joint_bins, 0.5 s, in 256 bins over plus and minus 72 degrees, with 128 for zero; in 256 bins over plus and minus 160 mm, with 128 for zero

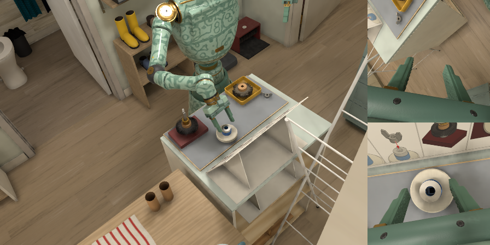R joints 61 43 -45 84 80 -89 -137, 637 -312 987, 50 9 -86, 18 -98 0, 68. L joints 97 76 -70 133 -107 90 -107, 396 237 1145, 33 -38 -87, -56 66 -50, 52. Torso joints 352. Base. Camera 1413 -801 2113, -61 23 -76, 52 84 -15

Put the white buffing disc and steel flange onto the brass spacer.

123 126 127 124 121 137 123 157 128 128 128 128 128 128 128 120 128 128 128 128
